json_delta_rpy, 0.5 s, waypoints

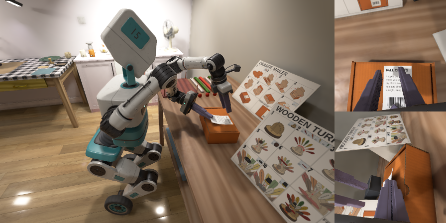R 501 -74 91, 79 -56 -24, -31 -3 -95, 0. L 583 -55 138, 39 7 -92, 25 -97 3, 36. Base. Camera 334 -777 585, -7 83 -56, 100 8 0

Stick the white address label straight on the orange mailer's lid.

{"right": {"position": {"x": 0.1, "y": -0.2, "z": 0.3}}, "left": {"position": {"x": 7.0, "y": -17.1, "z": -36.6}, "rotation": {"roll": 1.9, "pitch": -1.6, "yaw": -8.6}}, "base": {"forward": 0.0, "left": -0.1, "turn_left": 0.0}}
